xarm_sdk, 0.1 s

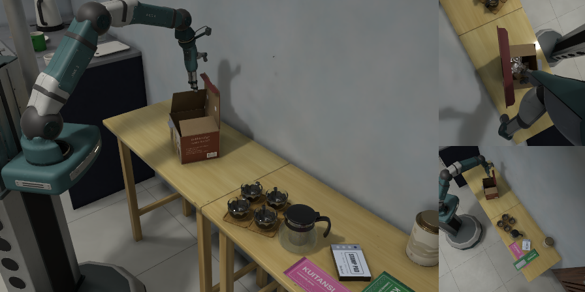R 418 572 312, 32 73 -60, -19 -57 -80, 96, tips 15 11 112, 27 144 97, 4 133 117. Base. Camera 763 -950 923, -16 83 -53, 98 18 -1
arm.set_servo_cartesian([418.2, 572.5, 312.0, -127.2, -2.7, -21.8])
arm.set_gripper_position(850)
arm.move_thumb(15.2, 11.1, 112.0)
arm.move_index(26.6, 143.5, 96.7)
arm.move_middle(4.3, 133.0, 117.4)
base.move(0.0, 0.0, 0.0)

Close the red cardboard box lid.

arm.set_servo_cartesian([439.8, 549.0, 285.2, -133.1, -1.7, -24.3])
arm.set_gripper_position(846)
arm.move_thumb(14.7, 11.2, 112.4)
arm.move_middle(4.3, 133.3, 117.2)
base.move(0.2, 0.0, 0.0)
